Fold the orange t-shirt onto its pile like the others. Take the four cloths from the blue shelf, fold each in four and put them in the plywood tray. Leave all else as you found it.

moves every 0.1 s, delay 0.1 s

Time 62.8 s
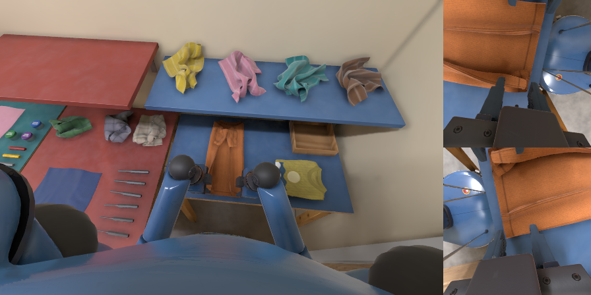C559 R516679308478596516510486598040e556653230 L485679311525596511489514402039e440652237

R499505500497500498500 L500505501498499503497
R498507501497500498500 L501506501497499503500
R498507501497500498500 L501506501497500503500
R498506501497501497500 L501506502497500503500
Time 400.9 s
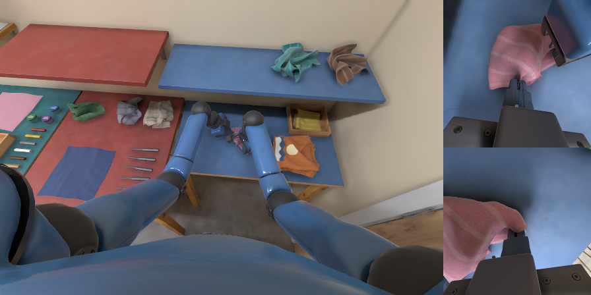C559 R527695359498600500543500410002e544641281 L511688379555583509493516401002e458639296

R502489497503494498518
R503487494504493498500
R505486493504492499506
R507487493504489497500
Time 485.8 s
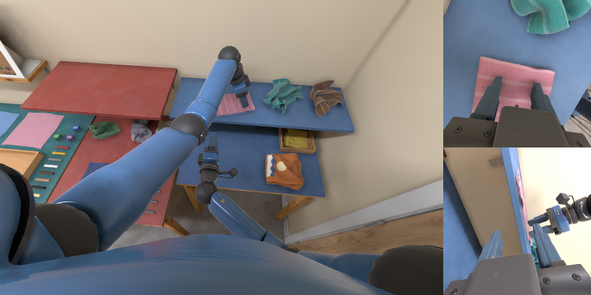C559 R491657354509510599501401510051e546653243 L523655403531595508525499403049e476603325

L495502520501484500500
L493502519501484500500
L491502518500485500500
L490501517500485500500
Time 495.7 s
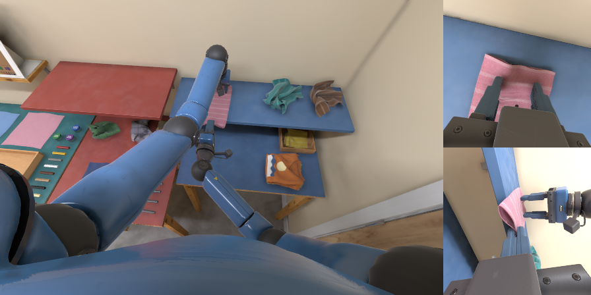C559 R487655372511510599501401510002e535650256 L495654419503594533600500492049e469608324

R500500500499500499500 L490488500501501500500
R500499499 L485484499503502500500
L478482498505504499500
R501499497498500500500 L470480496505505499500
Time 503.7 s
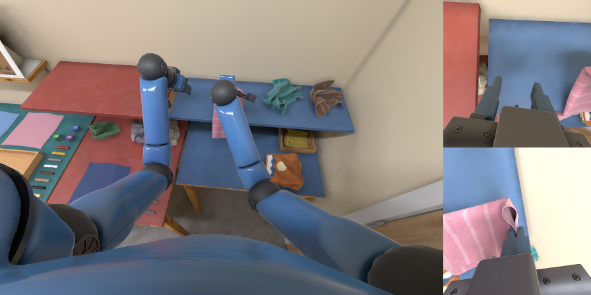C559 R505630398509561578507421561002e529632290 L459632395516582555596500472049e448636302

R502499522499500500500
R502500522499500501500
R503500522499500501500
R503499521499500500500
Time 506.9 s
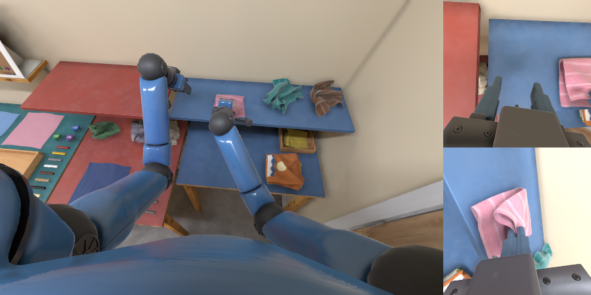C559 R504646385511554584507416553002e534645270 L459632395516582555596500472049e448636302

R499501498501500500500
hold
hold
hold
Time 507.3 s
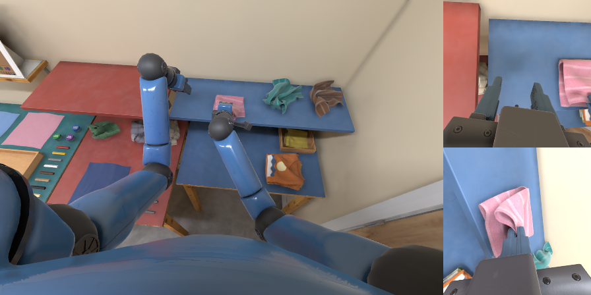C559 R504647384511553584507415552002e534645269 L459632395516582555596500472049e448636302

R501496505498500501500 L502500494502502499495
R502493511495500501500 L503501488505504498491
R501491513494500501500 L505502487505505498500
R501491513495500501500 L507503487505505498494
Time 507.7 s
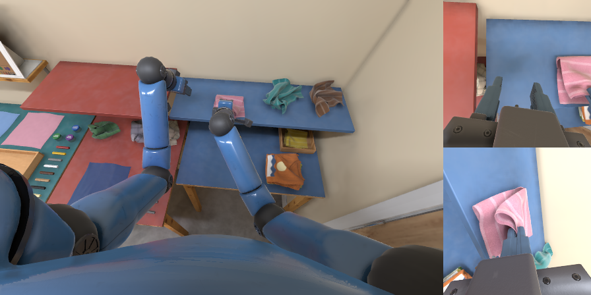C559 R504645387511557582508418556002e533642275 L460633392520579558595500468040e447639297

R501491514495500501500 L509503488505505498500
R501491514494500500500 L511504488505505498495
R502490515494500500500 L513504489505505498500
R502490516494500501500 L513504489505505498493
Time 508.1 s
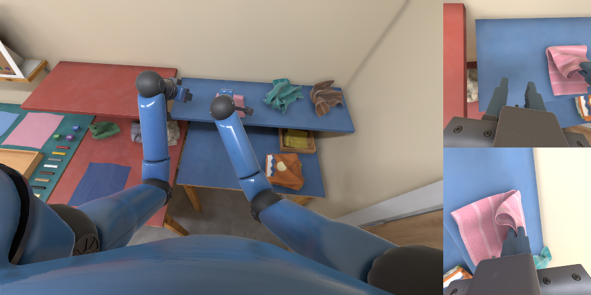C559 R505641393510564577508423563002e530637284 L465634386526574562592500461030e447644289

R502490517494500501500 L516505489505505497500
R502490517494500501500 L519506489505505497492
R501490516494500501500 L522507488505506497500
R502490515494500501500 L525508488505506497494
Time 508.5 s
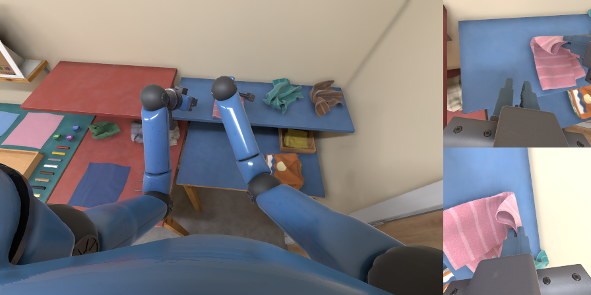C559 R506637401509570570509429570002e529629294 L472637382534568565589500454015e448648280

R502490514495500501500 L528509489506506496500
R502490514495500501500 L529509490506506496492
R501491514495500501500 L529509491505505497500
R501492513495500501500 L528508493505505497500
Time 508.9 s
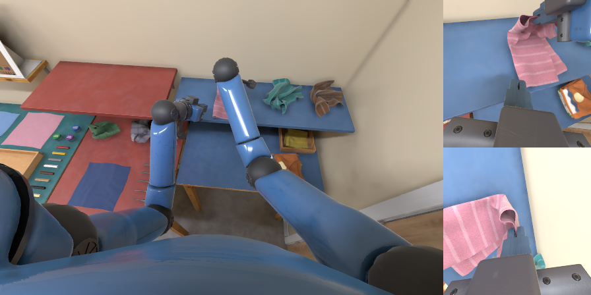C559 R506633408508576564510435575002e528620303 L485641377543560567584499446000e449650271

R501494509495500501500 L527509496504505497500
R501495506495500500500 L527509498503504498500
R500497503497500500500 L528509498502504498500
L528508499502504498500
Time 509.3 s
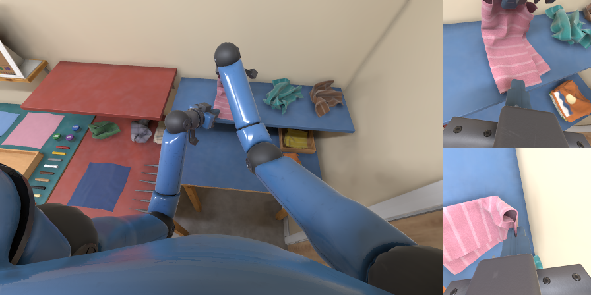C559 R507631411508580559511440580002e527614307 L495645375549556567581500441000e450651268

L526508500502503498500
L524508500503503498500
L519507501503504498500
L514507501502503499500
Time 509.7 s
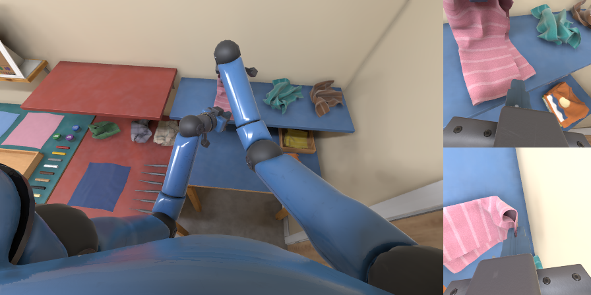C559 R507630412508581558511441580002e527613308 L508649375555551566577500436000e452651268

L508505502501502499500
R500500500 L504504501
L502502501
hold
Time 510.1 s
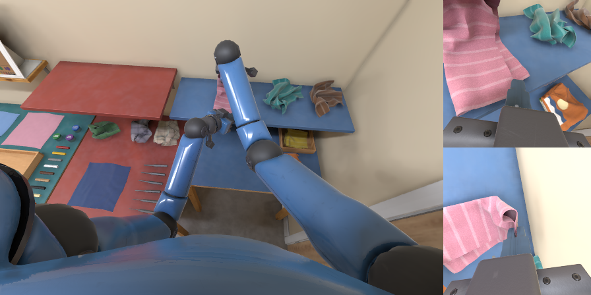C559 R507631412508581558511441580002e527613308 L512651376557550565575500434000e453651268

hold
hold
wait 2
L499502500
L498504501
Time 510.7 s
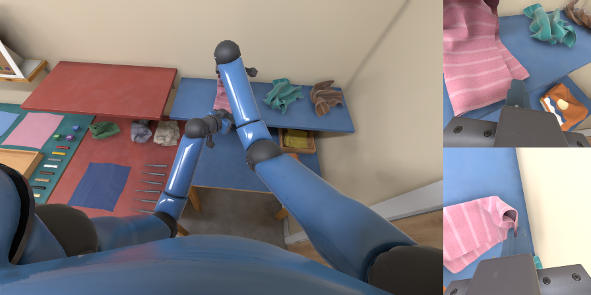C559 R507631412508581558511441580002e527613308 L512651376557550565575500434000e453651268

L498505501
L498504500500500501500
hold
L499502500
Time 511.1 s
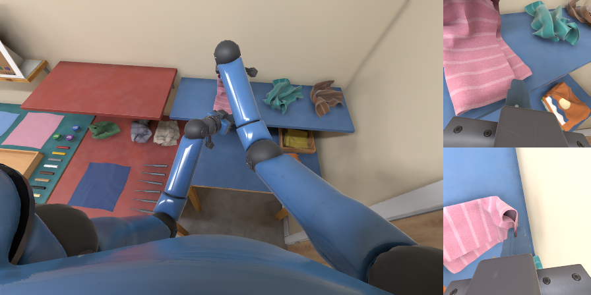C559 R507631412508581558511441580002e527614308 L511653377557550565575500434000e452651268

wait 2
L500501500
hold
L500502500
hold
L500501500
L501501500
L502502501
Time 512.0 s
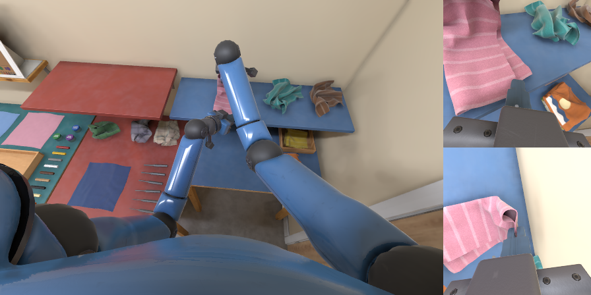C559 R507631412508581559511441580002e527614308 L511653377557550565575500434000e452651268

L504501501
L505501501
L506502501
L507502501
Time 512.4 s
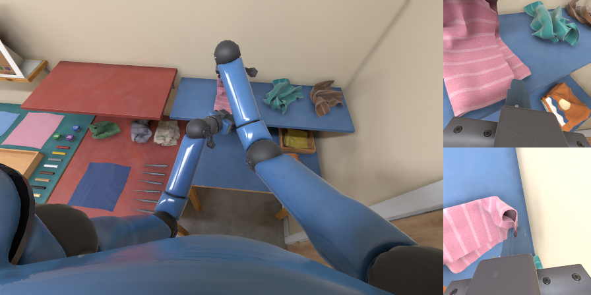C559 R507631412508581559511441580002e527614308 L513653377557550565575500434000e453651268

L508502501499500500500
L509501501
L509501501
L509502502
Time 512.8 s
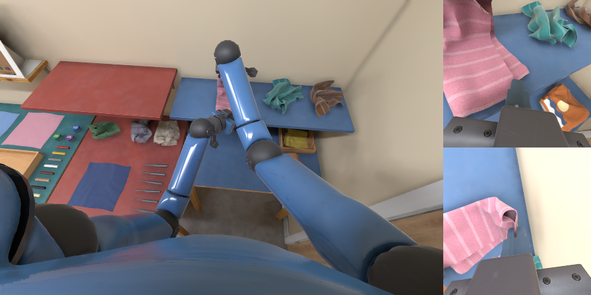C559 R507631412508581559511441580002e527614308 L516653378557550565575500434000e454650270

L509501502
L506501501
hold
hold
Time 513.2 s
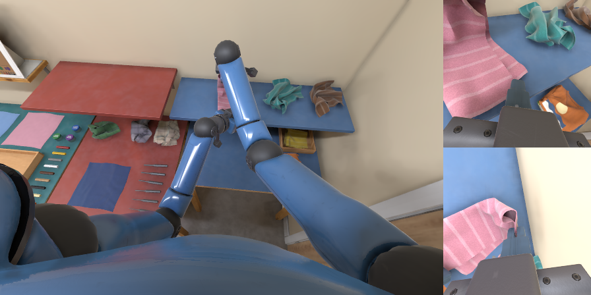C559 R507631412508581559511441580002e527614308 L518653378557550565575500434000e455650271

hold
L502501500
L505501501500501500500
L507501501500502500500
L508501501500503500500
L508501501499503500500
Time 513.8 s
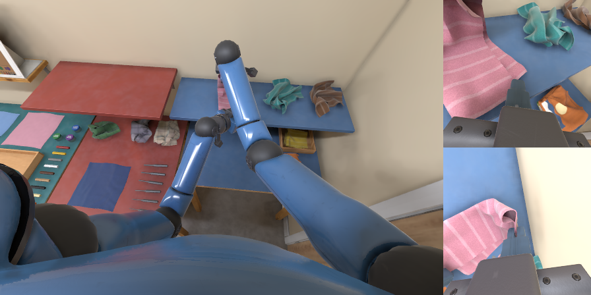C559 R507631412508581559511441580002e527614308 L520653379558550565574500433000e456650272

L508501501499502500500
L508501501500502500500
L508501501500503500500
L508501501
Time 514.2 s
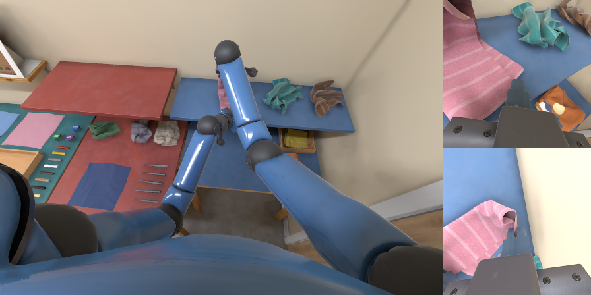C559 R507631412508581558511441580002e527613308 L524653379560550562572500430000e457649274

L508501501500502500500
L506501501500502500500
hold
hold
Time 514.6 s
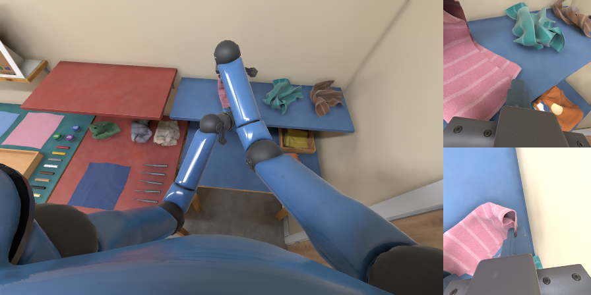C559 R507631412508581559511441580002e527614308 L526653380562550561570500428000e458649275

hold
L500497500
L499494500499501501500
L499492501
L498491500
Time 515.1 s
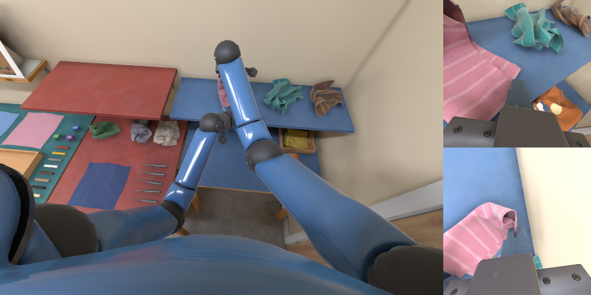C559 R507631412508581558511441580002e527614308 L526652379562550560569500428000e458648276

L495490500499498501500
L491490500498496502500
L488492499498495502500
L484492499498495502500
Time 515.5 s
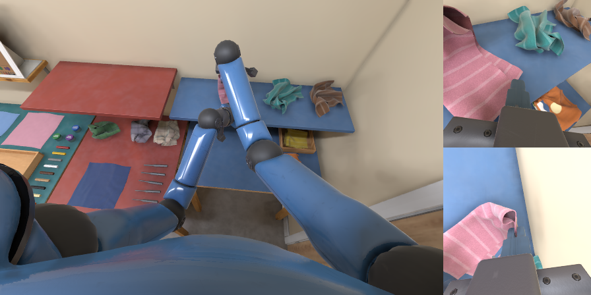C559 R507631412508581558511441580002e527613308 L523648380559553561572500430000e458648277

L481492499498496502500
L480492499498496502500
L487495500
L496499500
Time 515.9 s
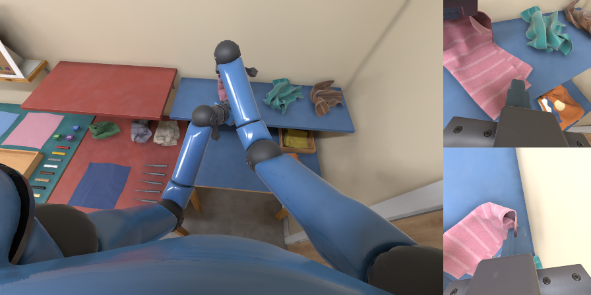C559 R507631412508581558511441580002e527613308 L516645379554556563576500435000e457648277

hold
hold
hold
hold
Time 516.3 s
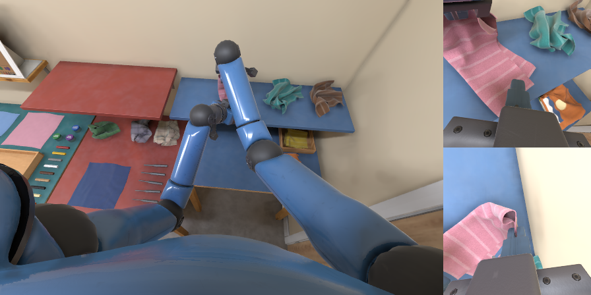C559 R507631412508581558511441580002e527613308 L515644379553556563576500435000e457648277

R499500497499499500500 L504503504502500498500
R497500495499497500500 L508507509504500497500
R497501495499497500500 L509509509505501496500
R498501495498497500500 L508508508504501496500
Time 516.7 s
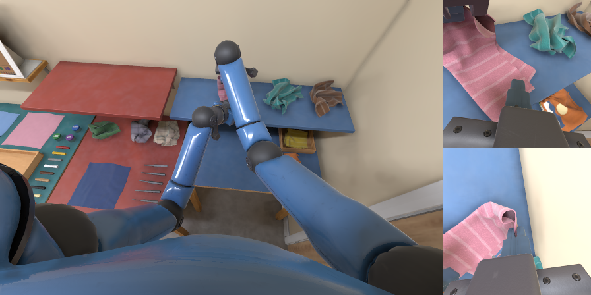C559 R506631410506581558508442581002e528614307 L518647382556551565576500435000e457648276

R497501495498497500500 L505508506502500498500
R497501495499497500500 L505507505501500499500
R497501495499497500500 L504507504
R498501495499497500500 L503506503
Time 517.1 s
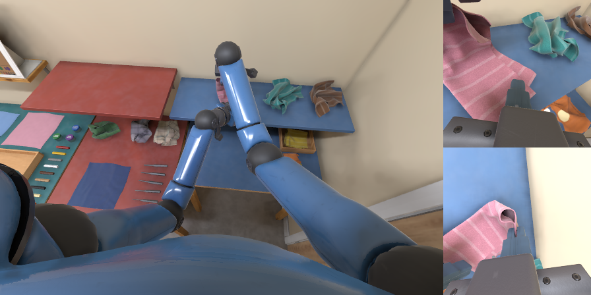C559 R505631408503583556505444582002e528615306 L520651385557549566576500434000e457648276

R498500497499498500500
L500501500
hold
hold
hold
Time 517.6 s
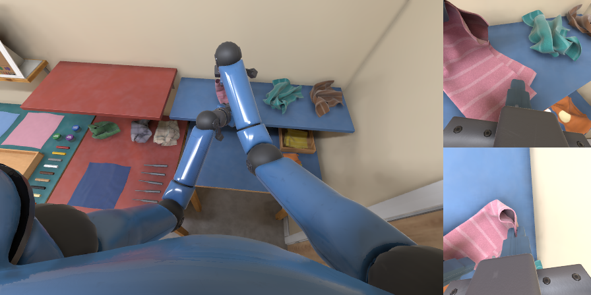C559 R504632407502583556503444583002e528616306 L520652385557549566576500435000e457648276

hold
L500501500
hold
L500501499
L500501499
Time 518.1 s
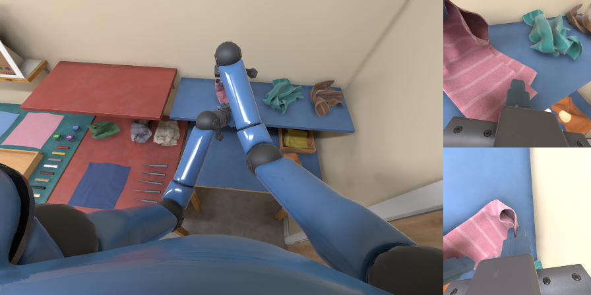C559 R504632407502583556503444583002e528616306 L520652385557549566576500435000e457648276

L500501500
L499501500
L497500499500501500500
L495501498500502500500
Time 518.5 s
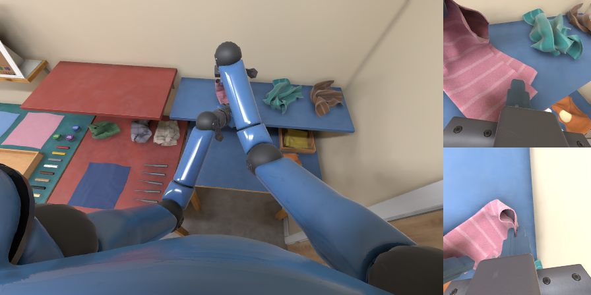C559 R504632407502583556503444583002e528616306 L519653385558549566575500434000e457648276

L493501497500502500500
L490501496500502500500
L488501496500502500500
L489501496500502501500
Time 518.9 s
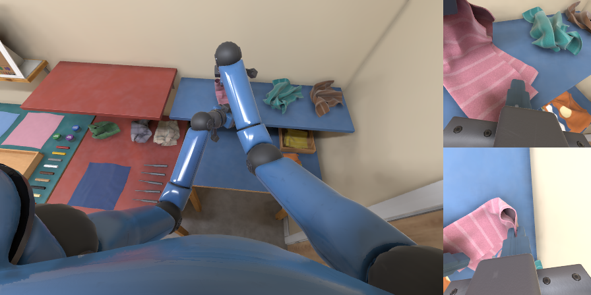C559 R504632407502583556503444583002e528616306 L516653384560548564573500432000e455649275

L489502495500502501500
L490502495
L492501495500501500500
L492502495
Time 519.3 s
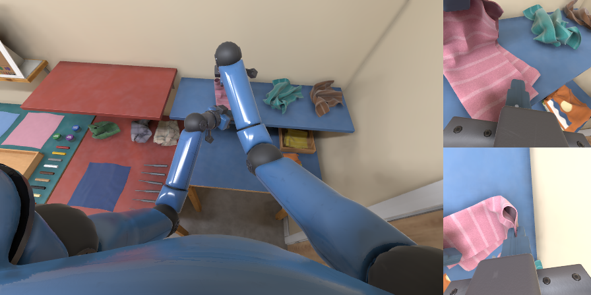C559 R504632407502583556503444583002e528616306 L511653382561548563571500430000e453650273

L492502495500501500500
L493502494
L493502494499501501500
L493501494499502501500
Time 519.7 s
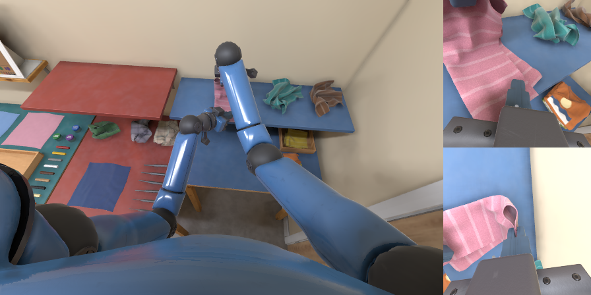C559 R504632407502583556503444583002e528616306 L508653379562548562570500429000e451650270

L494501493
L496501494
L498501497
hold
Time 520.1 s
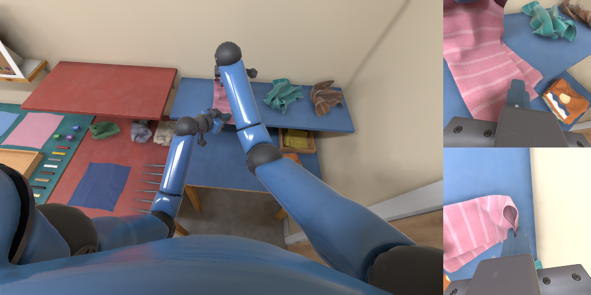C559 R504632407502583556503444583002e528616306 L506653377563548561570500428000e451651268

hold
hold
L500496499503501502510
L499492497506503504509
L499492494509503506500
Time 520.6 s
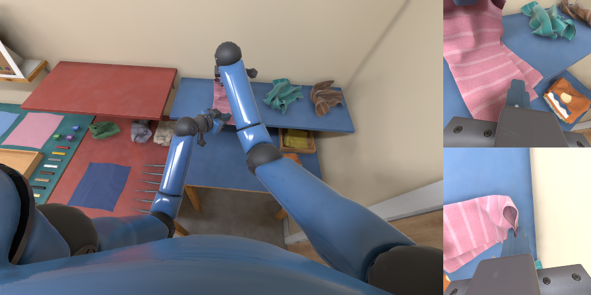C559 R504632407502583556503444583002e528616306 L506651377563547562568506427000e450651267

L499495492512503508511
L499500490513503510500
L500503490514502510506
L500505490514500509500
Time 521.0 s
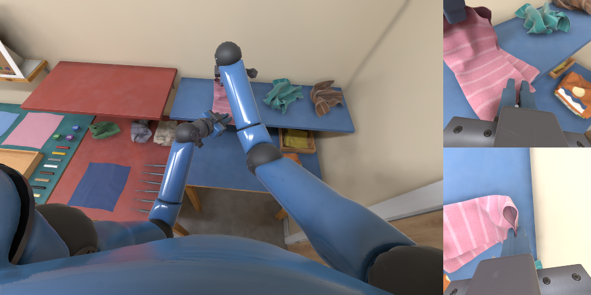C559 R504632407502583556503444583002e528616306 L505651373559544567563526427014e450652263

L501505490514500509504
L501504491514500509500
L501502491514500509503
L501500490514500509500
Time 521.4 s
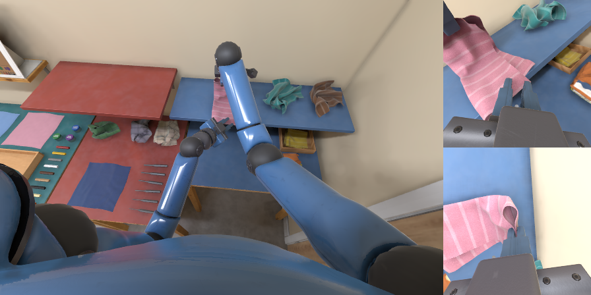C559 R504632407502583556503444583002e528616306 L506653369553535577557553437021e447653252

L502499490514500509504
L503497492514501509500
L504495494513500510500
L504495497512499511500
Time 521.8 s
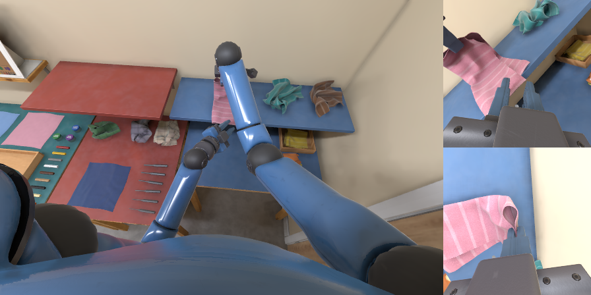C559 R504631407502583556503444583002e528616306 L507652365549526583547572450025e444653246

L504495499512499511500
L503498501511499512500
L502501501510498513500
L501502500510498513500
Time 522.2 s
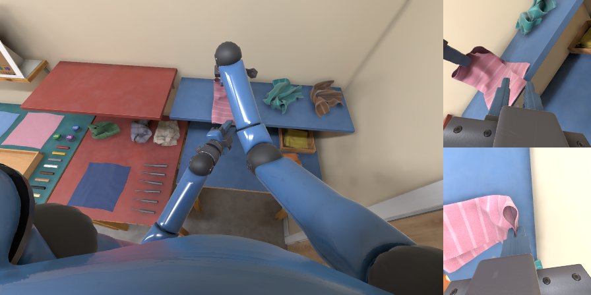C559 R504632407502583556503444583002e528616306 L508651365544520588535586462025e444653245

L501503500509498514503
L501505500509497514500
L500506500509497514500
L500507499508498514500
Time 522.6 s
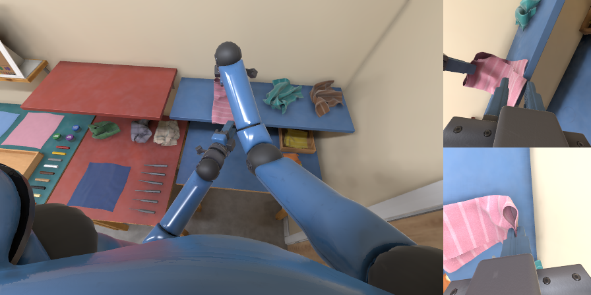C559 R504632407502583556503444583002e528616306 L509653365536515592514597478028e443653245

L500507499508498513500
L501506499507498511500
L501504499505498508500
L500502499503499504500
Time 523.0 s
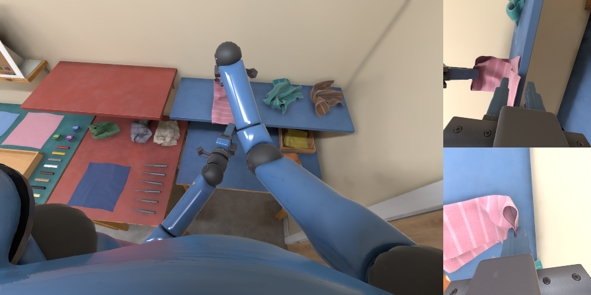C559 R504632407502583556503444583002e528616306 L509656365531512595498599489028e443653245

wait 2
L500500500
L500500501
L502500506500499500500
L503499512500498500500
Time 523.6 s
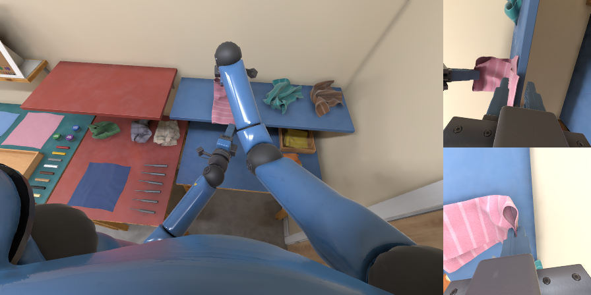C559 R504632407502583556503444583002e528616306 L509656365530511595497599490028e443653246

L504499513500497500500
R501500500 L503499511500497500497
L502499508500497500497
L501500505500497500500
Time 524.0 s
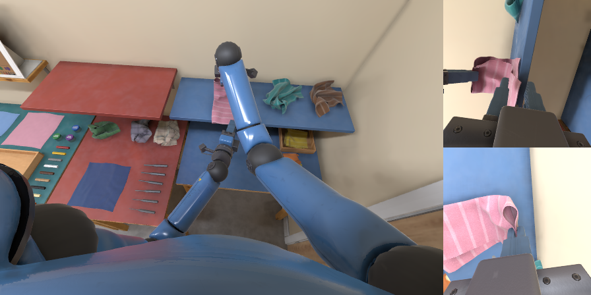C559 R504632407502583556503444583002e528616306 L510656370527511596497599490028e447653250

L501499502500499500497
hold
hold
L499500500500500500492
